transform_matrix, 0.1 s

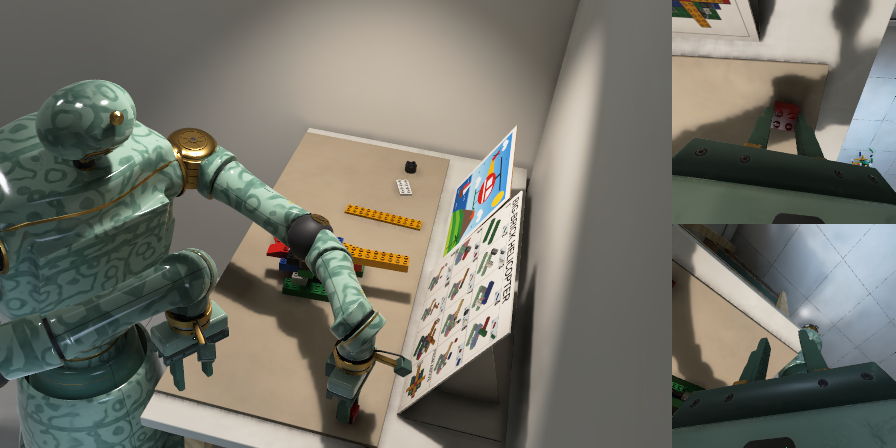R 529 -58 158, 1 0 -100, -11 -99 0, 40. L 680 162 29, 0 0 -100, 34 -94 0, 30. Base. Camera 1207 -516 1084, -53 60 -60, 71 70 7
right matrix: 0.994 -0.108 0.013 0.529 -0.108 -0.994 -0.004 -0.058 0.013 0.002 -1.000 0.158; gripper: 0.040
left matrix: 0.940 0.340 0.003 0.680 0.340 -0.940 0.002 0.162 0.004 -0.001 -1.000 0.029; gripper: 0.030
base: 0.000 0.000 0.000

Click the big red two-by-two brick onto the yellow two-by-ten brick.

right matrix: 0.988 -0.152 0.012 0.529 -0.151 -0.988 -0.004 -0.051 0.012 0.002 -1.000 0.158
left matrix: 0.940 0.340 0.003 0.679 0.340 -0.940 0.002 0.163 0.004 -0.001 -1.000 0.040; gripper: 0.020
